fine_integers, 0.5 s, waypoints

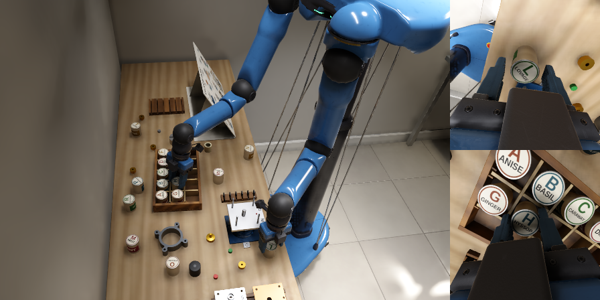R 548 63 911, 17 11 -98, 55 -83 0, 42. L 291 407 899, 0 0 -100, 99 11 0, 59. Base. Camera 684 987 2017, -23 -67 -71, -96 28 5
54802,6313,91130,-29429,-8841,-2937,4232,29147,40748,89852,-20909,-23370,-21,5931,0,0,0

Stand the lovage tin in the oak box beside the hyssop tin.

54739,6323,90236,-29420,-8839,-2973,3332,29153,40772,89300,-20962,-23427,40,3331,4,-7,-1
